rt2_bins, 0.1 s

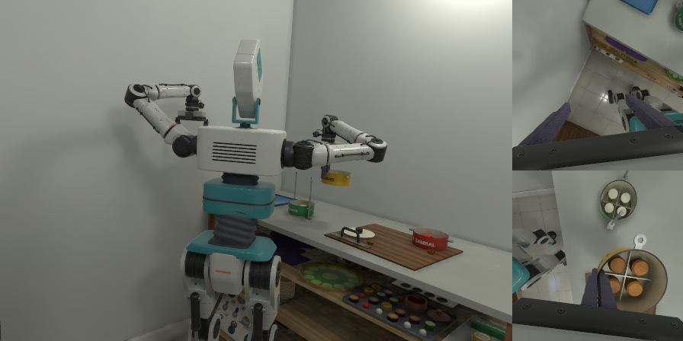R 401 -315 256, -1 1 -100, 65 -76 -2, 3. L 331 340 363, 0 0 -100, 0 -100 0, 128. Base. Camera -1365 -388 527, 96 22 -15, 23 -97 6

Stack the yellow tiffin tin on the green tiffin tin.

0 141 141 134 128 128 127 254 128 128 128 128 128 128 0 128 128 128
